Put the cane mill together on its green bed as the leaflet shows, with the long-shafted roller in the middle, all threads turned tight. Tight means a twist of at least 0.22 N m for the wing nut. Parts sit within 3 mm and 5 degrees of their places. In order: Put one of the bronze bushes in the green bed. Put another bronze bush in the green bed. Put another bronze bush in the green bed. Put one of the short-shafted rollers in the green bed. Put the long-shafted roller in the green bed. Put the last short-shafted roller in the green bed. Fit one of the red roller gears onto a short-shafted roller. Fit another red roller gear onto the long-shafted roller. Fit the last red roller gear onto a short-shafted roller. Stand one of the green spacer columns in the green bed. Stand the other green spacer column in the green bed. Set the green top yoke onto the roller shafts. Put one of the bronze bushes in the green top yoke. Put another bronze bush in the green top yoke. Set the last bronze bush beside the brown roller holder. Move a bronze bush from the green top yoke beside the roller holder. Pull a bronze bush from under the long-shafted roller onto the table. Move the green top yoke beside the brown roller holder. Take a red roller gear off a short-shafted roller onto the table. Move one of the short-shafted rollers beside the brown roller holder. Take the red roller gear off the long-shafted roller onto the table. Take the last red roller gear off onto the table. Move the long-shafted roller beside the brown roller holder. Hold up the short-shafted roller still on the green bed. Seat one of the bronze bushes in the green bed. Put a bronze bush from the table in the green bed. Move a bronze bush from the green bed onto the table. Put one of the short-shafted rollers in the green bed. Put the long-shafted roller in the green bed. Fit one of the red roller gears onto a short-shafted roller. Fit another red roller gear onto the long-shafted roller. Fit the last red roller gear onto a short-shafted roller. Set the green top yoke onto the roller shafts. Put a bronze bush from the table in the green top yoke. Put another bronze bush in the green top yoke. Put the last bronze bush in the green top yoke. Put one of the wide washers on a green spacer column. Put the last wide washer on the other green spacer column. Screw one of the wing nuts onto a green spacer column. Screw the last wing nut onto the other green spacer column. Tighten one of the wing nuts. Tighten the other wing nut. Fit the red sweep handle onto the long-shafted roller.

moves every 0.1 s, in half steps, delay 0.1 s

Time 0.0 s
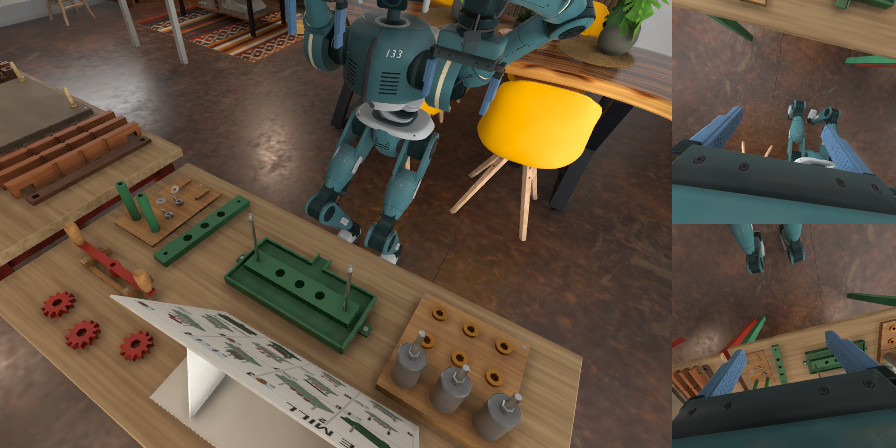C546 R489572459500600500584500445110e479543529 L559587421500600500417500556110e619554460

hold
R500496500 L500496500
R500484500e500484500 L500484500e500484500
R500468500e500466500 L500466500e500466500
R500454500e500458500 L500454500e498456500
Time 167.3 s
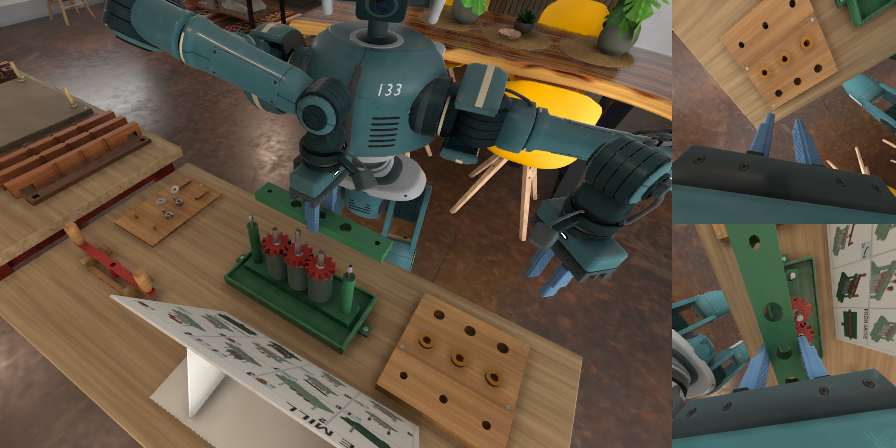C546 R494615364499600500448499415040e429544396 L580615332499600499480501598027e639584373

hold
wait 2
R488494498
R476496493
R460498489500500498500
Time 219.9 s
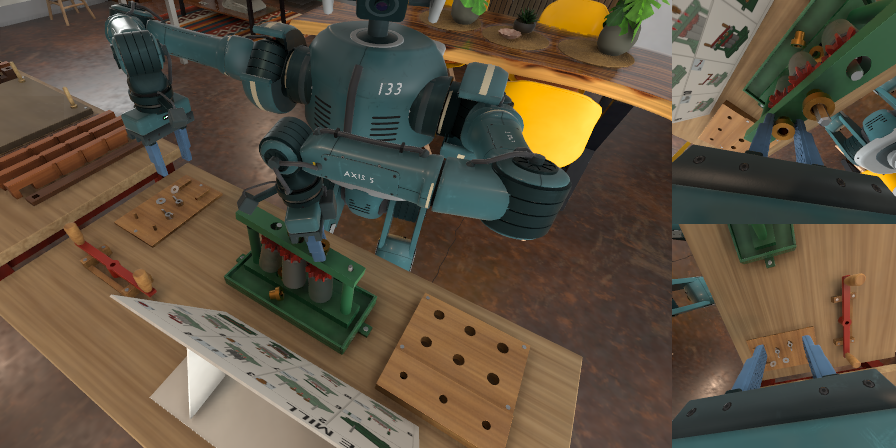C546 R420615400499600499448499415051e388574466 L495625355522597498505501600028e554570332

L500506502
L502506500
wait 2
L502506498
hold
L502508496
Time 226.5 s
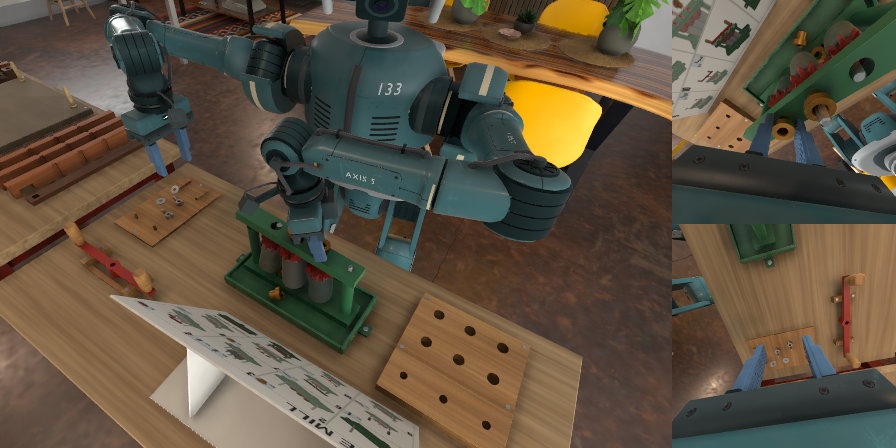C546 R420615400500600499448499415051e388574466 L495625355522598498502502600028e555571332

L508506506
hold
L510504506
L512504504
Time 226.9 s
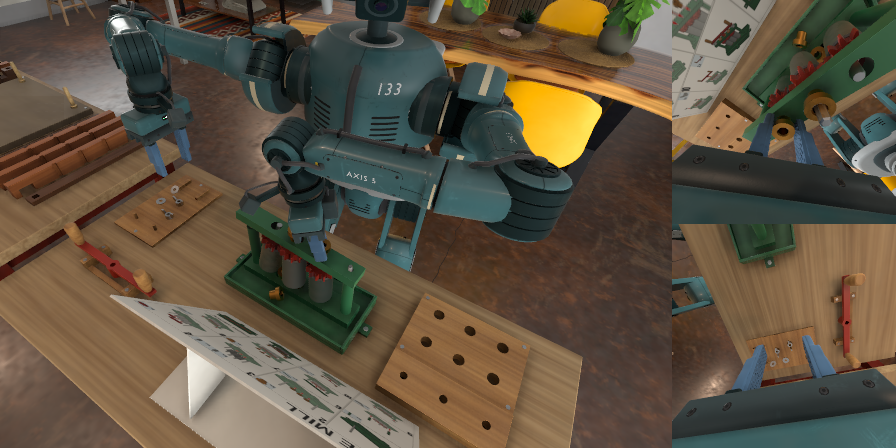C546 R420615400500600499447499415051e388574466 L495625355521598497502502600028e555571332

L514504505
L512504504502502498500
L506506502
L502504500
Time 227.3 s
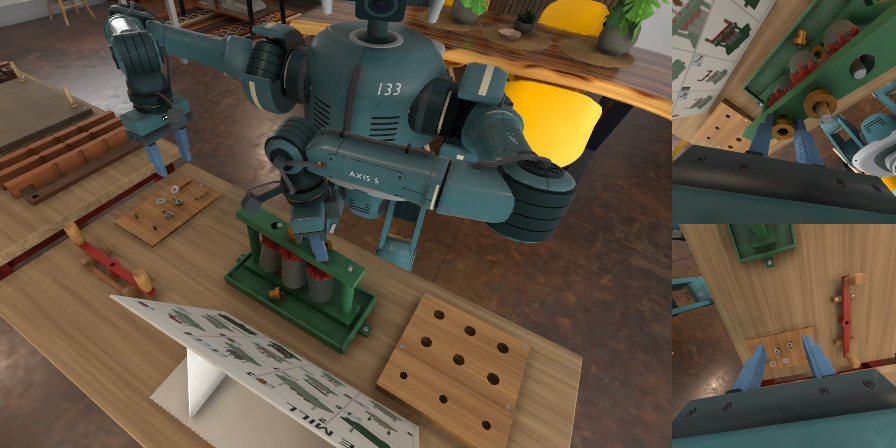C546 R420615400500600499448499415051e388574466 L496625355520598498502502600028e556571332

L498500500
L502500500500500498500
L504502502
L504504502
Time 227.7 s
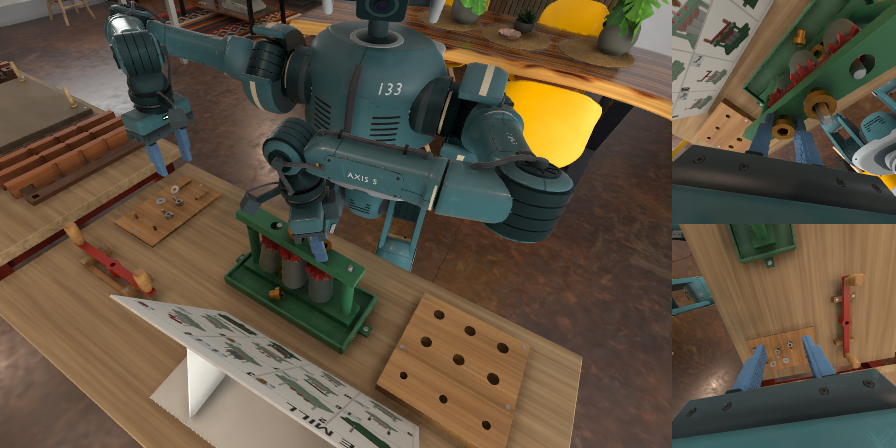C546 R420615400500600499448499415051e388574466 L496625355522598498502502600028e556571332

hold
L504506500
L502506500
L502508500
hold
L500506500
L502506498
L504506498
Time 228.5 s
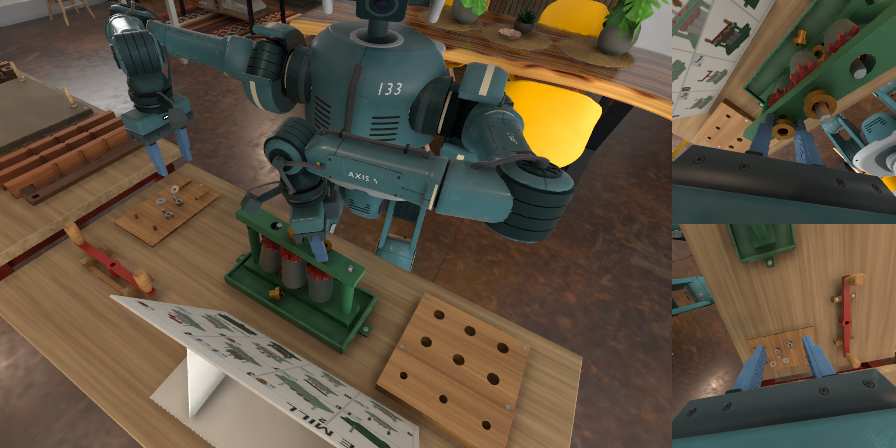C546 R420615400499600499448499415051e388574466 L496625355521598497502502600028e556571332

hold
L504506494
L504506492
hold
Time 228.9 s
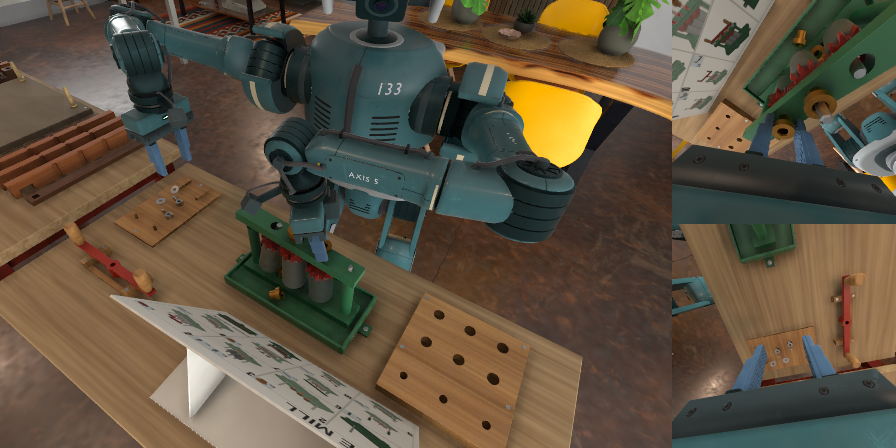C546 R420615400500600499448499415051e388574466 L496625355521598498502502600028e556571332

L504506490
L503506486
L501506484
L501506486498498498500
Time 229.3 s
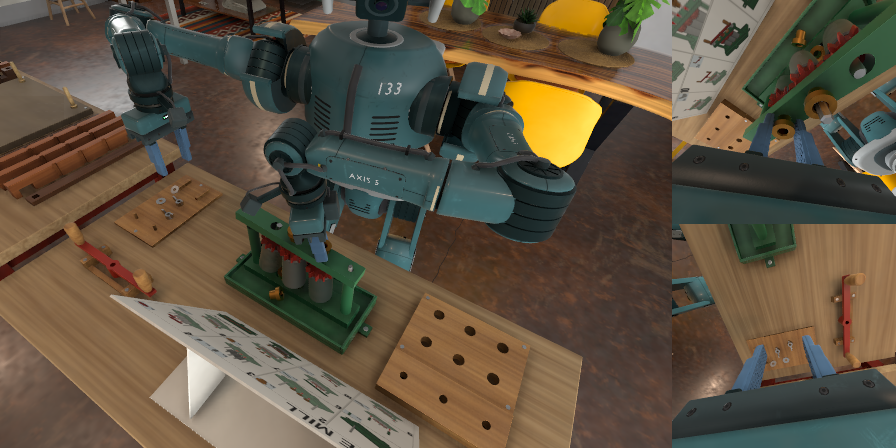C546 R420615400500600499447499415051e388574467 L495625355521598499503501600028e556572332

L502508490
L502508494
L502506498
L502506502498502498500
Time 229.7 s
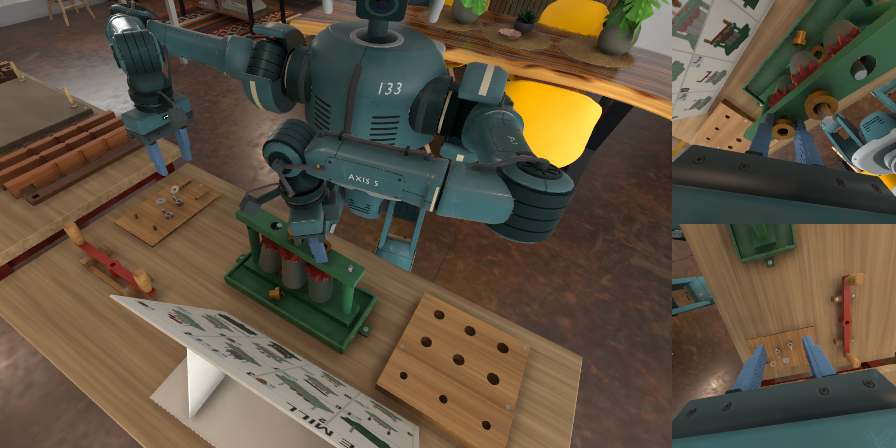C546 R420615400499600499448499415051e388574466 L495625354521598499502501600028e556571332

L502506504
hold
L502506504
L502506504502500500500
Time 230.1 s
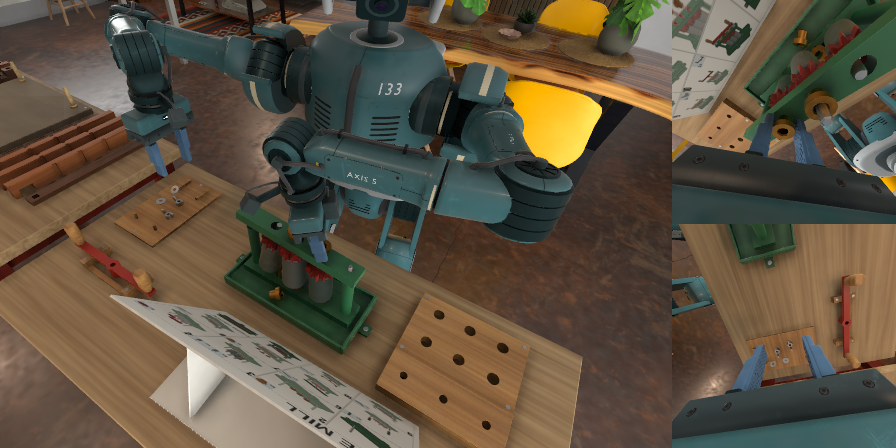C546 R420615400499600499448499415051e388574466 L495625355522598497503503600028e555571332

hold
L500506502
L498508502
L496508504
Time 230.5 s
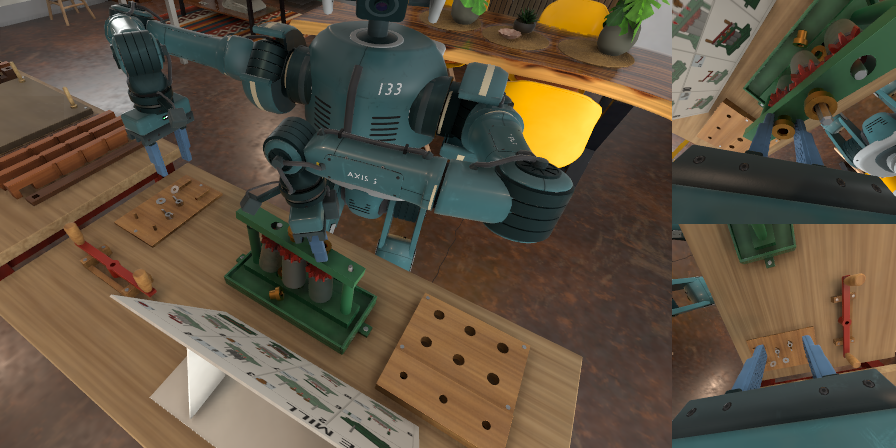C546 R420615400499600499448499415051e388574466 L496625355521598497502503600028e555571332

hold
L494508506
hold
L494508508
